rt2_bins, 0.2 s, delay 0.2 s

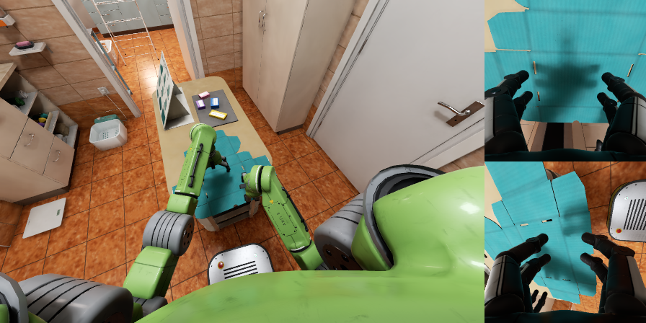R 376 -117 943, 33 5 -94, -94 7 -33, 49, tips 18 -33 147, 18 33 147, -18 33 147, -18 -33 147. L 498 18 935, 0 -1 -100, 15 -99 1, 110, tips 18 63 147, 18 -63 147, -18 -63 147, -18 63 147. Base. Head -14 57. Camera 101 -20 1602, 53 -13 -84, -24 -97 0

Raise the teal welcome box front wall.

0 128 128 128 128 128 128 155 128 128 128 128 128 128 128 128 128 128 128 128 128 128 128 128 128 128 31 128 128 128 128 128 128 128 128 128 128 128 128 128 127 128 128 128
